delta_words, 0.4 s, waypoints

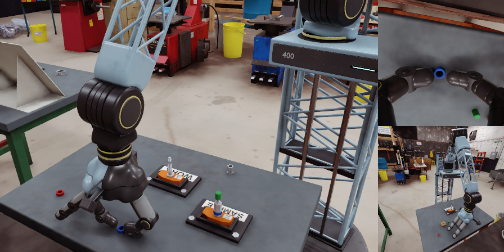R -149 495 513, -6 100 3, -92 -7 38, 16, tips 0 -22 157, 30 125 157, 0 18 159, -30 122 160. Camera 1353, -1 46 89, 100 2 0

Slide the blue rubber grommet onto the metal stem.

R right 0 close 10t500505501i500500500m500495501r500503496
